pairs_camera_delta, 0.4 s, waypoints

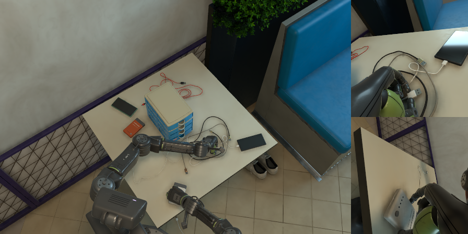R 9 396 1845, 15 1 99, -95 -28 15, 40, tips 14 9 124, 15 83 125, 6 45 62, -10 43 56, -22 42 51. L 223 176 1994, 31 53 79, -22 85 -48, 4, tips 18 -33 106, 19 -59 108, 6 -43 71, -10 -40 63, -21 -39 56. Base. Camera 1812, -2 -50 -86

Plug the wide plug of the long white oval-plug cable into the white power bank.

R: position x=+0 y=+4 z=+4 rotation rx=-0.5 ry=+0.0 rz=-0.2 grip=-15 thumb thumb_x=+4 thumb_y=+36 thumb_z=-7 index index_x=+4 index_y=-36 index_z=-8 middle middle_x=+0 middle_y=-1 middle_z=+1 ring ring_x=+0 ring_y=+0 ring_z=+0 little little_x=+1 little_y=-1 little_z=+1 | L: position x=-1 y=+0 z=-1 rotation rx=+0.0 ry=-0.1 rz=+0.0 grip=-4 thumb thumb_x=+0 thumb_y=-6 thumb_z=-3 index index_x=+1 index_y=+7 index_z=-3 middle middle_x=+0 middle_y=+0 middle_z=-4 ring ring_x=+0 ring_y=+0 ring_z=-4 little little_x=+0 little_y=+0 little_z=-3 | base forward=+0 left=+0 turn_left=+0.0
